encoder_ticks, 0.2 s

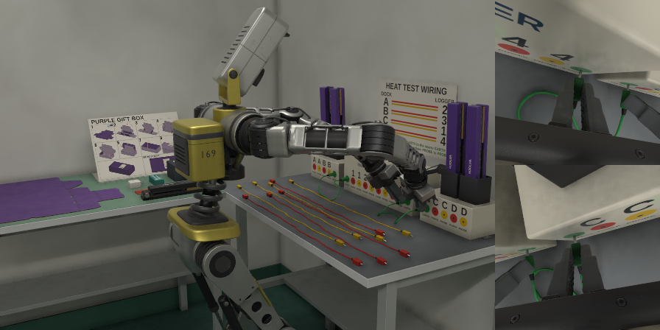R joints 96 53 -118 87 -84 31 -143, 581 -260 864, 50 32 -80, 0 -93 -38, 11. L joints 87 -11 -110 53 -107 44 -96, 581 -161 863, 50 -32 -80, 0 -93 37, 11. Torso joints 379. Base. Camera -602 -1491 1401, 41 88 -23, 90 -43 -3
3136,2656,709,3040,1094,2397,424,11,3039,1920,801,2657,833,2547,958,11,379,0,0,2048

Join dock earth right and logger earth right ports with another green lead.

3119,2634,728,2995,1126,2403,387,0,3021,1900,814,2585,862,2539,891,0,379,0,0,2048
